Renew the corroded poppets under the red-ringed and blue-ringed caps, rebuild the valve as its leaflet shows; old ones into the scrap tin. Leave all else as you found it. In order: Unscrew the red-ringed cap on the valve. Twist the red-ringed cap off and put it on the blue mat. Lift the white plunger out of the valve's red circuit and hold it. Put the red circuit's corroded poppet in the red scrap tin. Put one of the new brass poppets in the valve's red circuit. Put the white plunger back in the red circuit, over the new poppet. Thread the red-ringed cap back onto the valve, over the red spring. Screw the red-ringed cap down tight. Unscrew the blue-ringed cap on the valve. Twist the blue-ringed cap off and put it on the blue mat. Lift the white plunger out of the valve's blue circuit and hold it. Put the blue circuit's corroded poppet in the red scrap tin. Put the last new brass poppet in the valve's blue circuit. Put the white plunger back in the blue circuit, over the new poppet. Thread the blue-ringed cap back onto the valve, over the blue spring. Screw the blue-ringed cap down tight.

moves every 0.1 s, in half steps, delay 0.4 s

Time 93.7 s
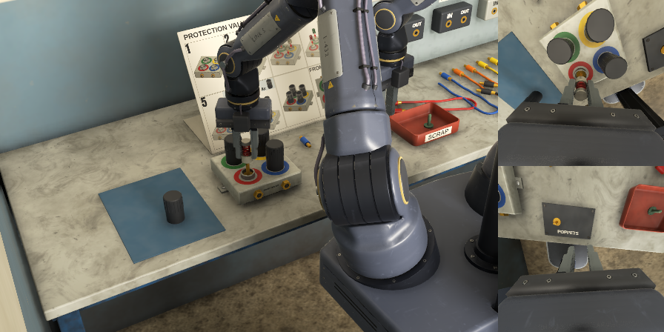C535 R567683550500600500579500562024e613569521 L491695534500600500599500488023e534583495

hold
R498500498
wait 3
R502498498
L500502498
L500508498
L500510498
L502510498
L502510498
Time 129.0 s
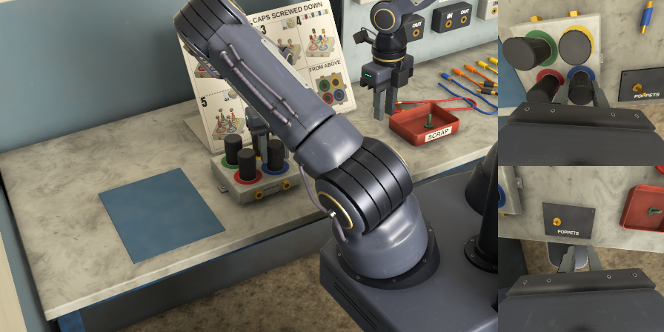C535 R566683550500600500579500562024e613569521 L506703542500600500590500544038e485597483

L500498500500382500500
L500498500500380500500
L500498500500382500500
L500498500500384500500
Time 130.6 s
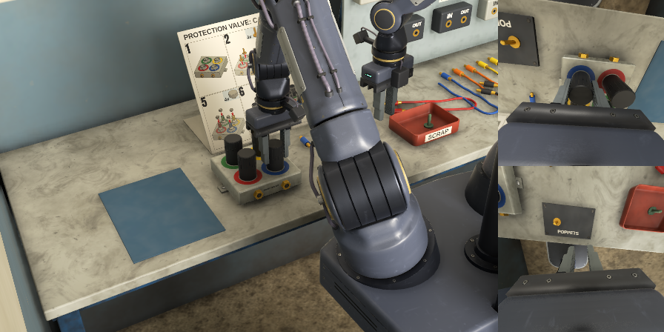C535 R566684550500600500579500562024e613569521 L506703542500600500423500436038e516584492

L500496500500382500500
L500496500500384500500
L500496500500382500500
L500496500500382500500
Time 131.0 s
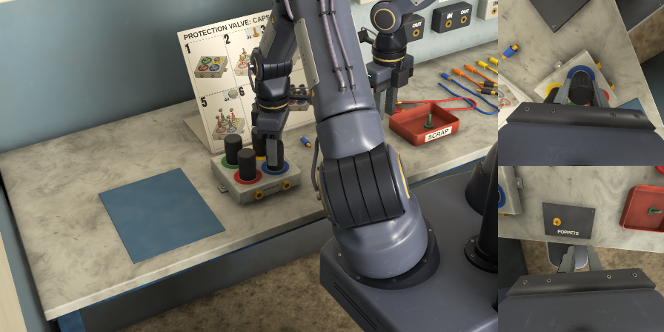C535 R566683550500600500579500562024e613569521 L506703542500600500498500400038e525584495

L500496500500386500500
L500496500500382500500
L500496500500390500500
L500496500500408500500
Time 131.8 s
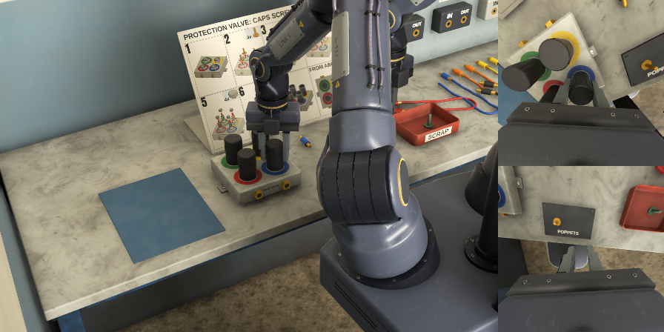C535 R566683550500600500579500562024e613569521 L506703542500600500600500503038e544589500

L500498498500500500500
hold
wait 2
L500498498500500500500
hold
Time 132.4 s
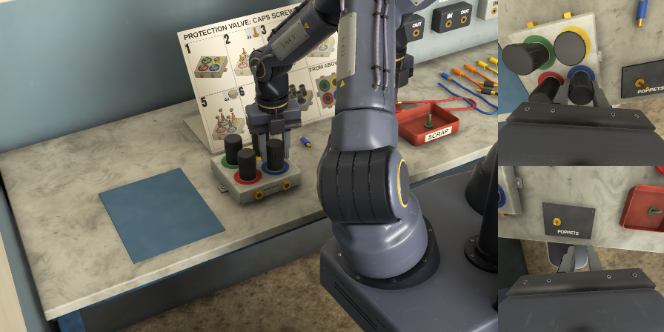C535 R567683550500600500579500562024e613569521 L506703542500600500598500519038e546590501

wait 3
L500498498500502500512
hold
hold
L500498498500500500500
hold
hold
L502500498500516500500
L502498498500542500500
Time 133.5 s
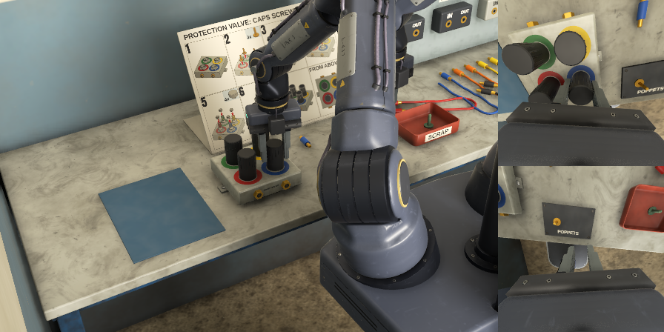C535 R567684550500600500579500562024e613569521 L506703542500600500598500519042e546590501

L500496498500570500500
L500498498500594500500
L500498498502610500500
L500498498502616500500
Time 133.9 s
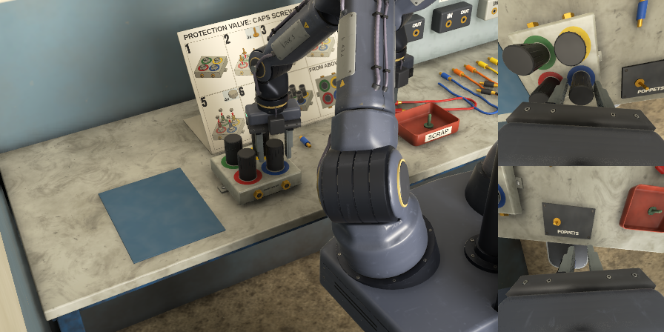C535 R567684550500600500579500562024e613569521 L506703542500600500599500515050e546590501

L500498498500618500500
L502500498500616500500
L502500498500616500500
L500498498500614500500
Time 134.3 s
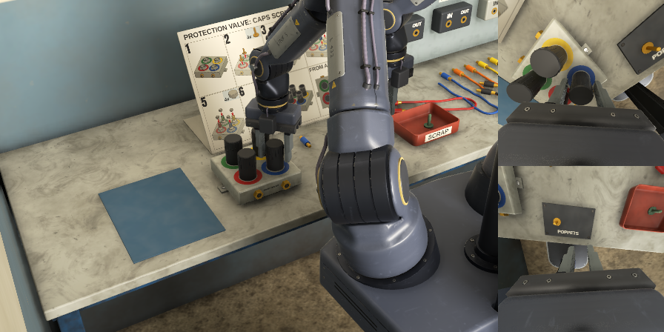C535 R566684550500600500579500562024e613569521 L506702542500600500583500444050e536586497

L500498500500616500500
L500498498500616500500
L500498498500618500500
L502500498500618500500
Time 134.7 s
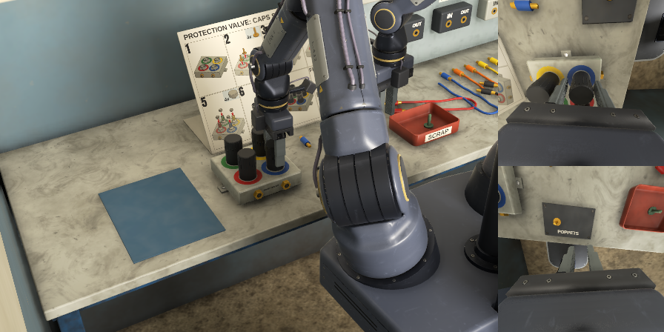C535 R566684550500600500579500562024e613569521 L506703542500600500524500403050e528584495

L502500498500616500500
L502498498500614500500
L500498498500614500500
L500500498500618500500
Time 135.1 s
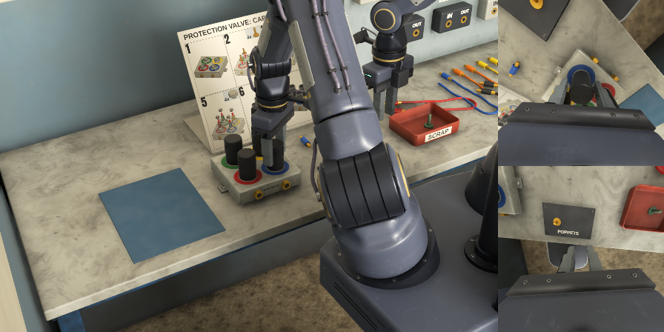C535 R566683550500600500579500562024e613569521 L506702542500600500434500425050e516584492

L500500498500616500500
L502498500500614500500
L502498500500616500500
L502498498500618500500
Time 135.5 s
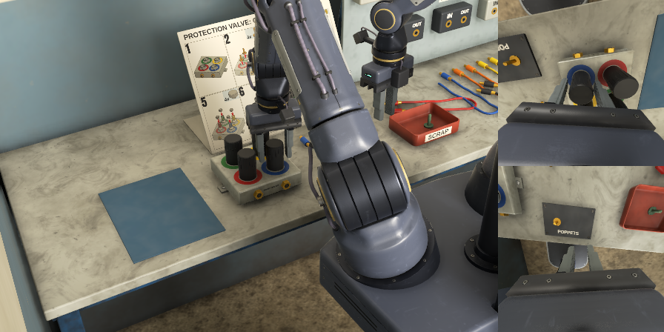C535 R566683550500600500579500562024e613569521 L506703542500600500400500499050e507586489

L500500498500614500500
L502500498500616500500
L502500500500616500500
L502498498500614500500
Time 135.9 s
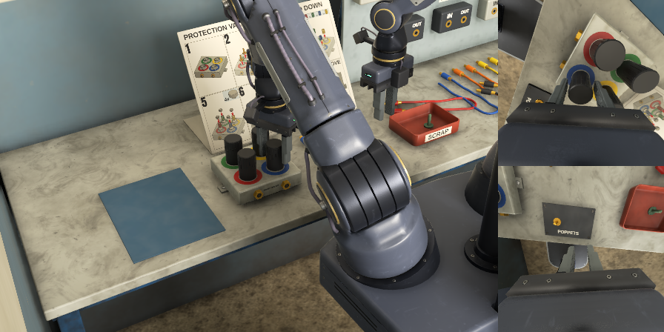C535 R566683550500600500579500562024e613569521 L506703542500600500426500567050e501588487

L500498498502616500500
L500500498500616500500
L502500498500618500500
L502500500500616500500
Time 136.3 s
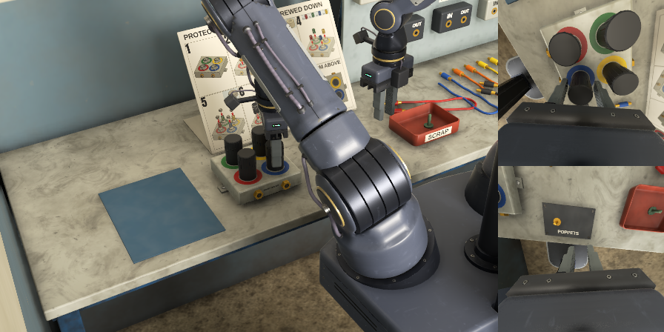C535 R566683550500600500579500562024e613569521 L506703542500600500510500599050e492592485

L500498498500608500500
L500498498500592500500
L502498498500562500460
L502500500500530500460
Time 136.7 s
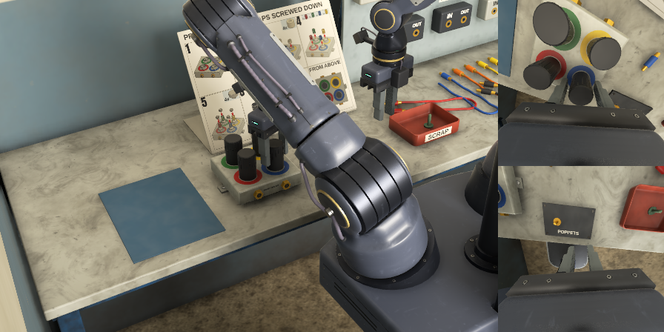C535 R566683550500600500579500562024e613569521 L506703542500600500575500567050e487596483

L502500500500508500460
hold
hold
L500498498500500500461
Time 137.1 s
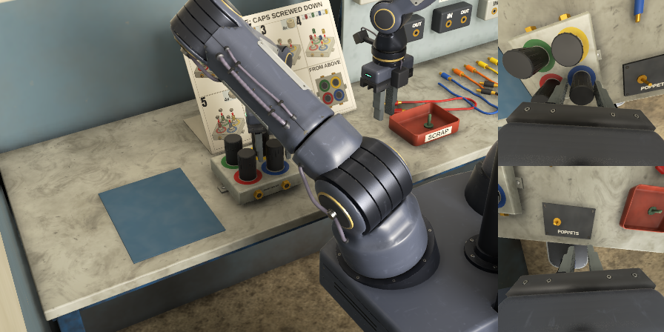C535 R566683550500600500579500562024e613569521 L506703542500600500600500505050e482600482

L500498498
hold
L500498498500488500500
L500498498500460500500
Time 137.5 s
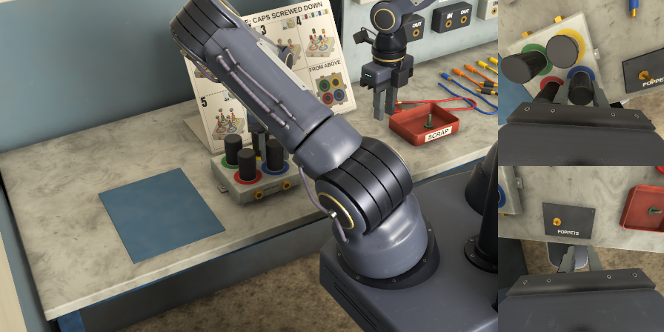C535 R566683550500600500579500562024e613569521 L506703542500600500600500504038e482600482

L500498498500430500500
L502498498500404500500
L502498498500388500500
L502498498500386500500
L502498498500382500500
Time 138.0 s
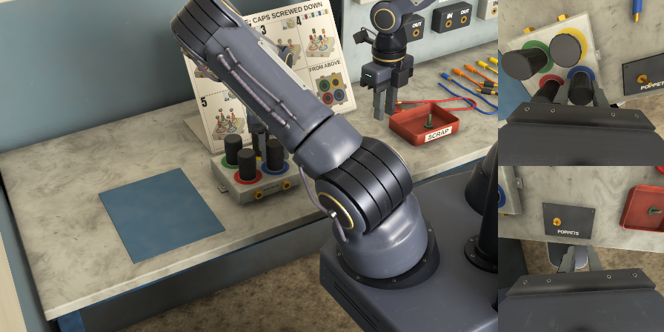C535 R566683550500600500579500562024e613569521 L506703542500600500598500522038e484598482

L502498498500384500500
L502498500500384500500
L502496500500382500500
L502496500500382500500
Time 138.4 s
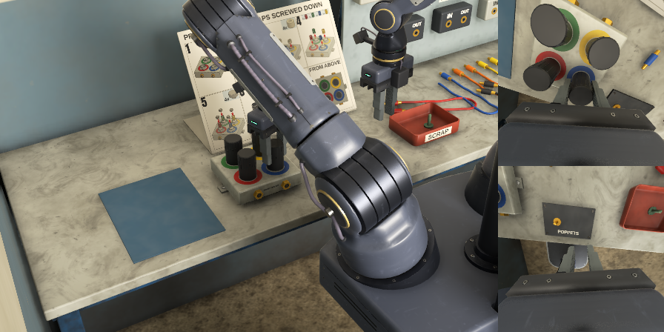C535 R566683550500600500579500562024e613569521 L506703542500600500553500585038e490593484

L502496500500384500500
L502496500500384500500
L502496502500384500500
L502496502500384500500
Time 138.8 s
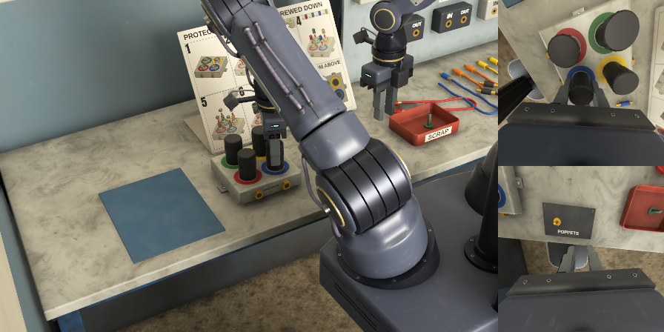C535 R566683550500600500579500562024e613569521 L506703542500600500471500596038e497589486

L502496502500384500500
L500496502500386500500
L500496502500382500500
L500496502500382500500
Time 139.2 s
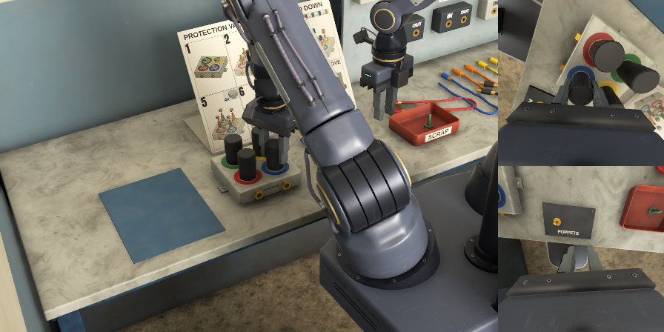C535 R566683550500600500579500562024e613569521 L506703541500600500414500552038e503587488

L500496502500386500500
L498496502500384500500
L498496502500384500500
L498496500500384500500
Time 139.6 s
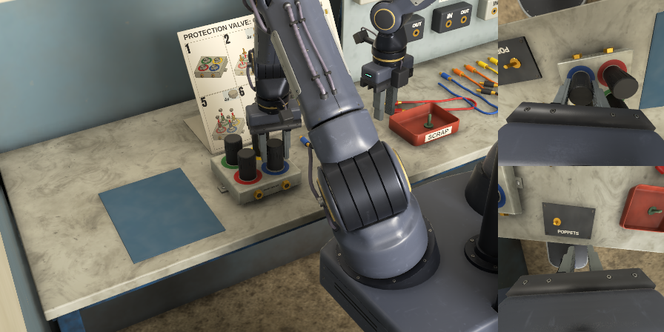C535 R566683550500600500579500562024e613569521 L506703541500600500408500460038e514584491

L498496500500382500500
L498496500500382500500
L498496500500382500500
L498496500500384500500
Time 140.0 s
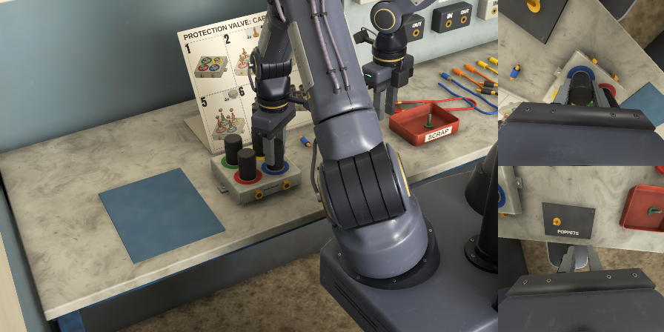C535 R567683550500600500579500562024e613569521 L507703542500600500468500405038e523584494

L498496498500384500500
L498496498500384500500
L500496498500384500500
L500496498500394500500
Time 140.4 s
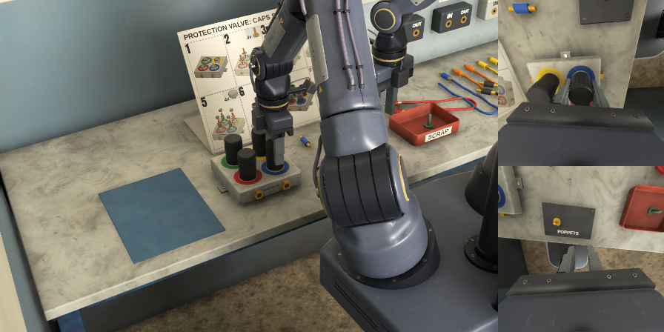C535 R567683550500600500579500562024e613569521 L507702542500600500550500414038e533585497

L500494498500410500500
L500494498500436500500
L500496498500470500500
hold
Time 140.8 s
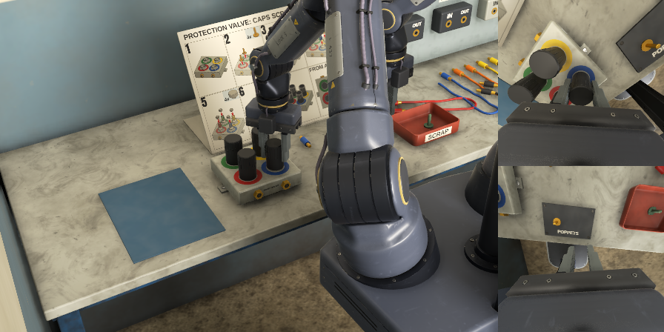C535 R566684550500600500579500562024e613569521 L506702542500600500598500479038e542588500

L500496498500498500500
hold
hold
L500496498500502500512
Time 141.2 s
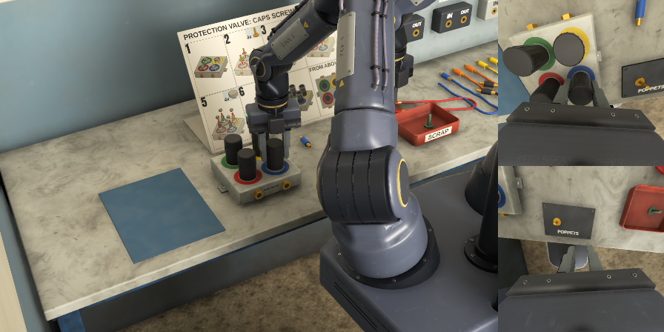C535 R566683550500600500579500562024e613569521 L506702542500600500599500517038e546590501

hold
hold
hold
hold
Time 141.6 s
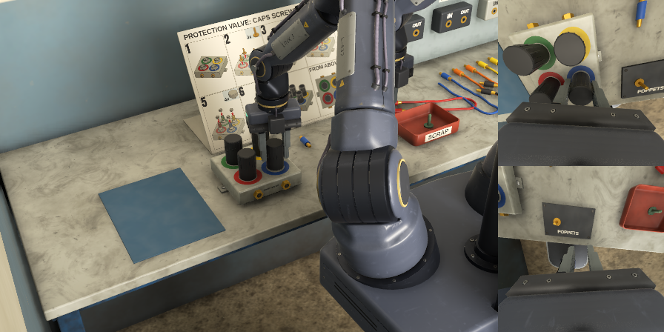C535 R567684550500600500579500562024e613569521 L506702542500600500598500517038e546590501

L502498498
L502498498500512500500
L502500498500538500500
L499500496500568500500
L500500498500596500500
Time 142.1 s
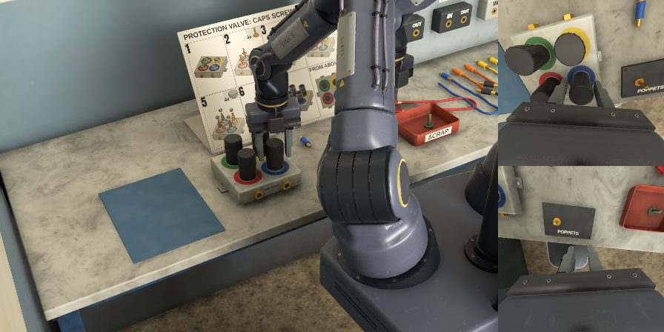C535 R567684550500600500579500562024e613569521 L506702542500600500599500517050e546589501

L500498498500610500500
L500498498500616500500
L500498498500616500500
L502500498500616500500
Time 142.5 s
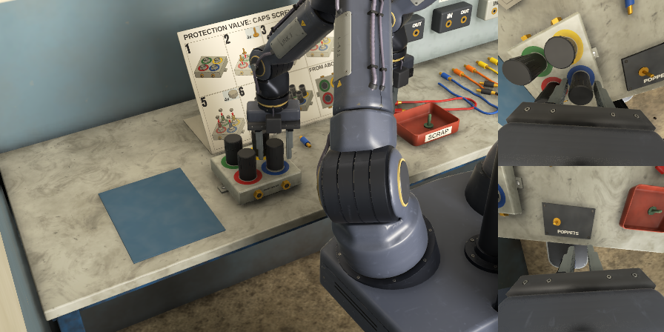C535 R567684550500600500579500562024e613569521 L506702542500600500598500482050e541587499

L502500498500616500500
L502500498500616500500
L500498498500616500500
L500498498500616498500
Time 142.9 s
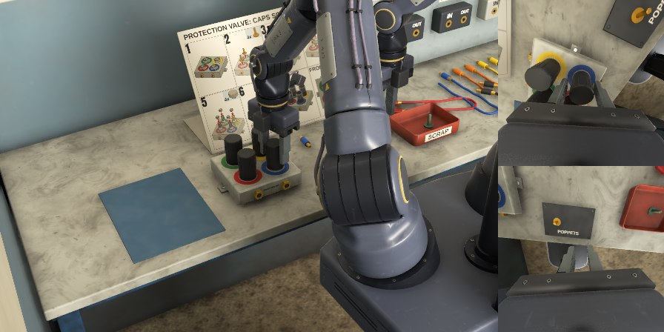C535 R566684550500600500579500562024e613569521 L506702542499600500553500415050e531584496

L500498498500618498500
L500500498500616500500
L502500498500618500500
L502500498500616500500
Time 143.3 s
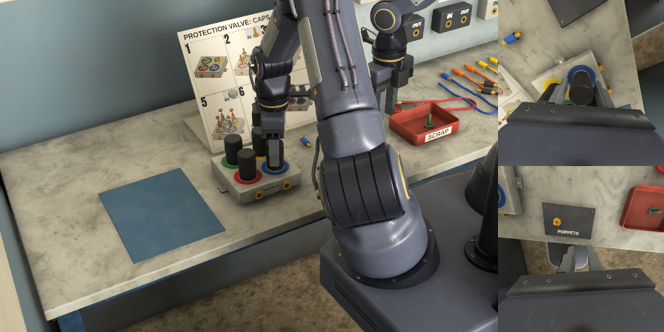C535 R566684550500600500579500562024e613569521 L506702542499600500472500404050e521584493

L500498500500614500500
L500498498500614500500
L500498498500616500500
L502500498500616500500
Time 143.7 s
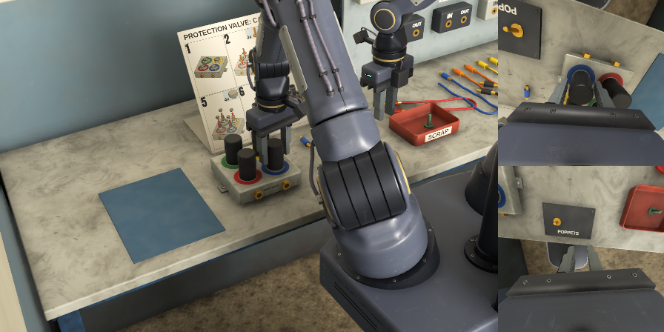C535 R566683550500600500579500562024e613569521 L506702542500600500409500458050e511585490

L502500500500616500500
L502500498500616500500
L502500498502614500500
L502500498500618500500
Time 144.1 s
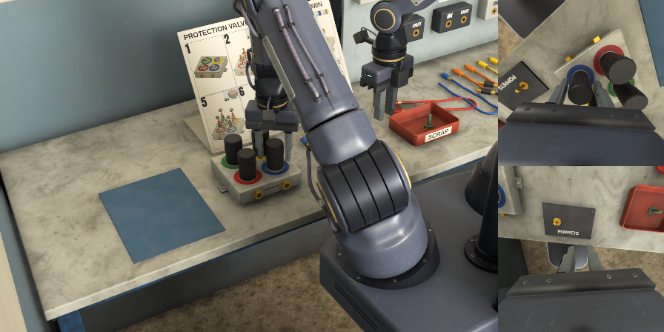C535 R566683550500600500579500562024e613569521 L506702542500600500405500530050e505586488

L500498500500614500500
L500498500500616500500
L500500498500618500500
L502500498500614500500
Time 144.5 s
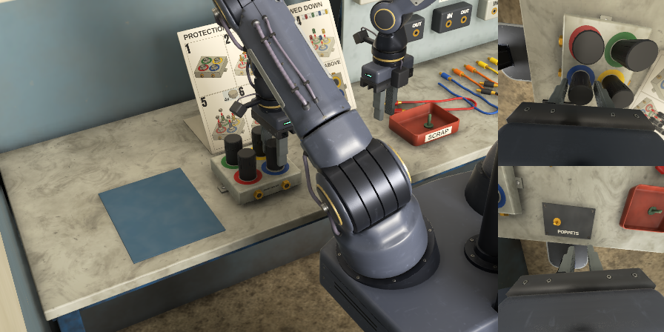C535 R566683550500600500579500562024e613569521 L506703542500600500469500595050e495590485

L502498498500616500500
L502498498502618500500
L502500498500608500500
L502500498500588500500
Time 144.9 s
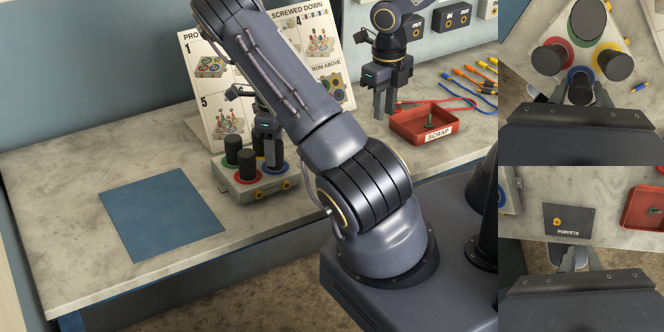C535 R566683550500600500579500562024e613569521 L506703542500600500550500587050e488595484

L502498500500564500460
L500498498500532500460
L500498498500510500460
L500500498500500500460
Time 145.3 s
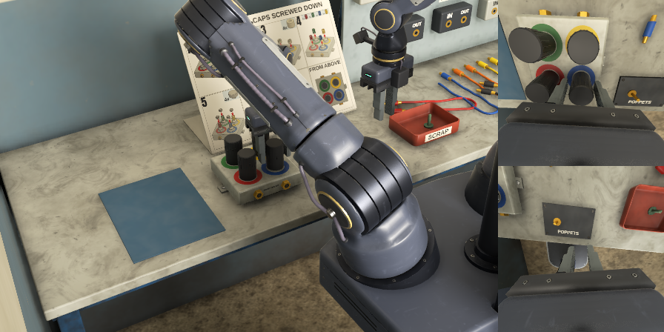C535 R566683550500600500579500562024e613569521 L506703542500600500595500532050e484598482

L500498498500498500490
L500498500500498500490
L500498500500486500490
L500498498500460500500
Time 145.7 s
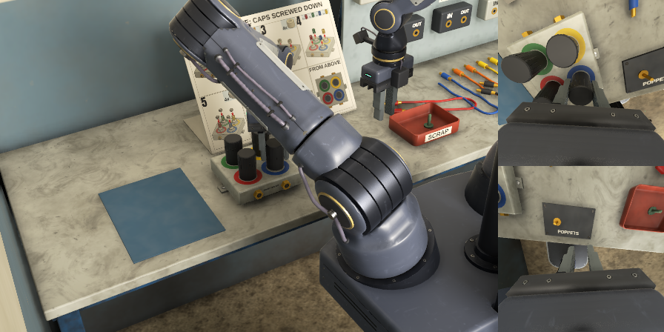C535 R566683550500600500579500562024e613569521 L506703542500600500600500503038e482600482

L500498498500432500500
L500498498500404500500
L500498500500388500500
L500498500500382500500
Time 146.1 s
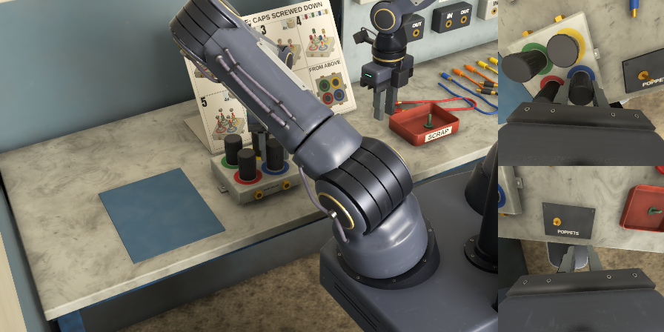C535 R566683550500600500579500562024e613569521 L506703542500600500599500510038e483599482

L500498500500384500500
L502498500500384500500
L502498500500382500500
L502498500500384500500
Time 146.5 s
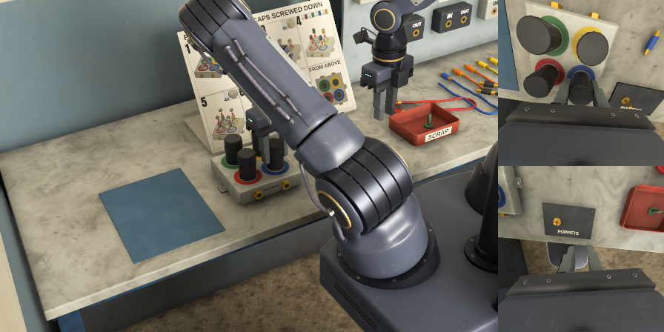C535 R566683550500600500579500562024e613569521 L506703542500600500577500564038e487596483

L500496500500380500500
L500496500500382500500
L500496500500384500500
L500496500500384500500
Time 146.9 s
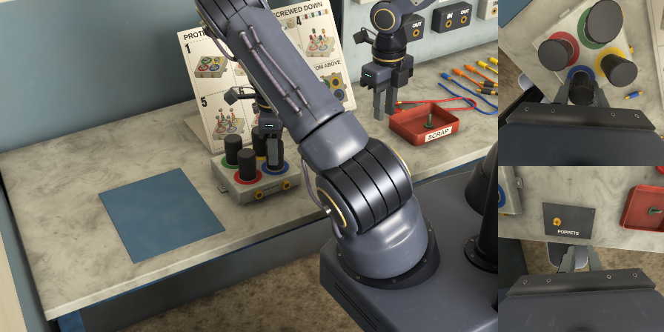C535 R566683550500600500579500562024e613569521 L506702542500600500493500600038e495590485

L500496500500384500500
L500496500500384500500
L500496500500384500500
L500496500500382500500
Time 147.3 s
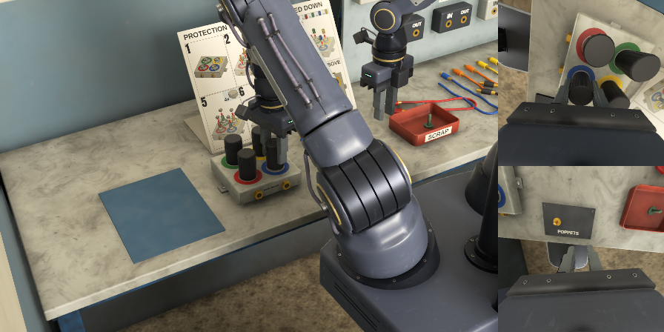C535 R566683550500600500579500562024e613569521 L506702542500600500420500560038e502587487

L500496500500384500500
L500496500500382500500
L500496500500384500500
L500494500500382500500
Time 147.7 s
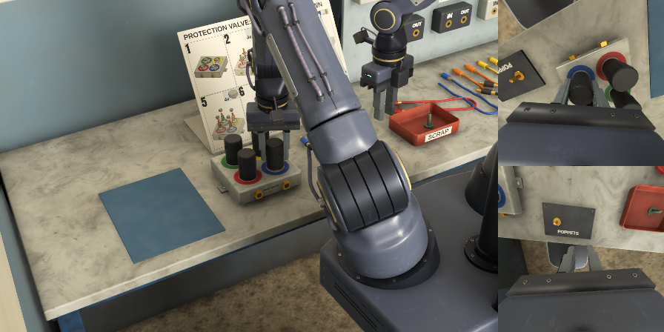C535 R566683550500600500579500562024e613569521 L506702542500600500402500481038e511584490

L500494500500384500500
L500494500500384500500
L500494500500384500500
L500494500500382500500
